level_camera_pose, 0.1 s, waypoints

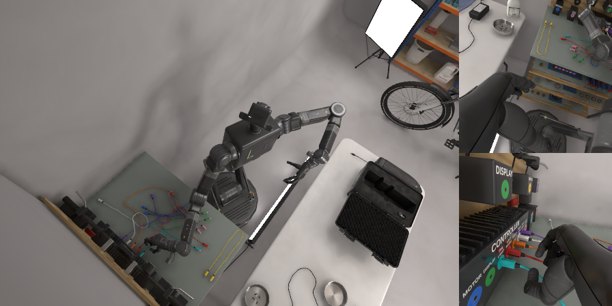R -252 1663 270, -65 74 -19, -66 -42 63, 9, tips 17 30 106, 18 65 108, 6 43 74, -10 41 64, -21 39 59. L 542 1462 697, -68 66 31, 18 -27 95, 96, tips 15 12 123, 21 -106 124, 4 -106 125, -13 -107 122, -28 -104 102. Base. Camera 1720, 11 87 48, 99 -13 0
R437916318435574481434458563009t500500500i500500500m500500500r500500500l500500500 L635866424432566531518473595096t500500500i500500500m500500500r500500500l500500500 B500500500

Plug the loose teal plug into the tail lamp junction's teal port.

R437916318435574481434458563010i500500499l500501501 L635866424433567531518473595096
